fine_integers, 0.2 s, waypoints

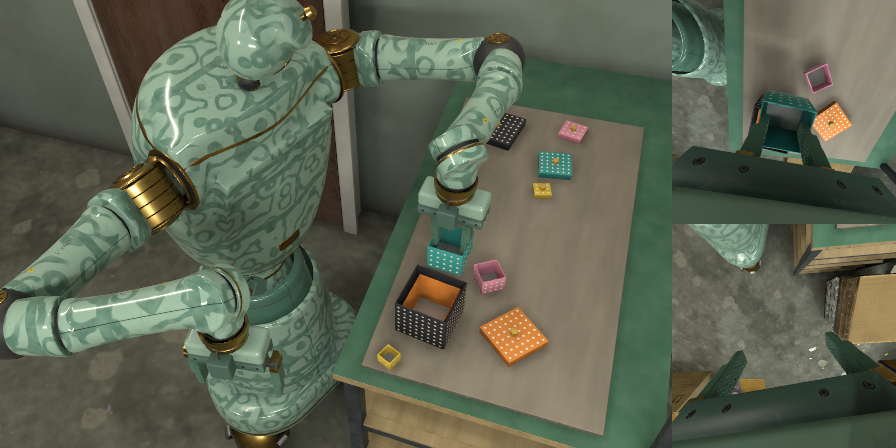R 418 -340 190, 0 -1 -100, 87 50 0, 110. L 495 90 174, 0 -1 -100, 96 29 0, 40. Camera 927 -596 1121, -48 46 -74, 74 67 -7
41820,-33965,18993,15694,27193,-95,11000,49529,9032,17442,18623,25222,-65,4014

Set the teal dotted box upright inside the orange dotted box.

41797,-33945,19011,15697,27198,-77,11000,50027,4673,18186,19131,24760,-153,4335
